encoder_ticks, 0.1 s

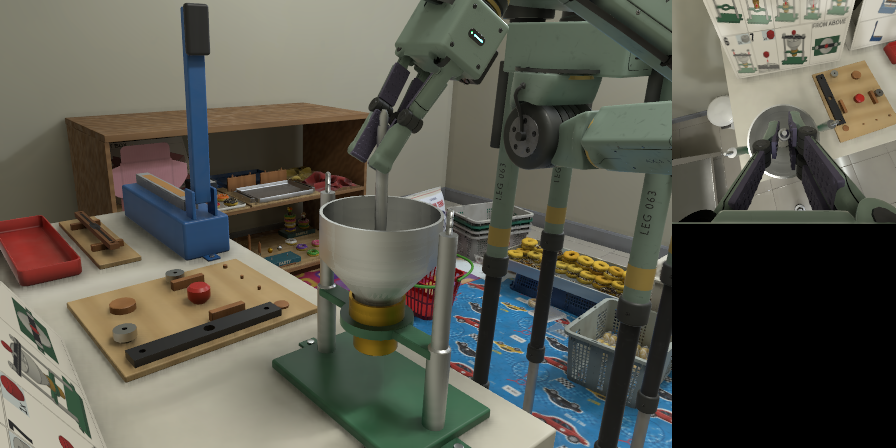R joints -71 95 54 111 84 92 -23, 724 84 1064, 51 -19 -84, -34 -94 0, 11. Torso joints 602. Camera 1096 428 1158, -64 -70 -31, -74 67 1
1243,3129,2659,3306,3006,3090,1788,11,602

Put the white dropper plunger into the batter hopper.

1240,3124,2663,3313,3010,3087,1786,0,602
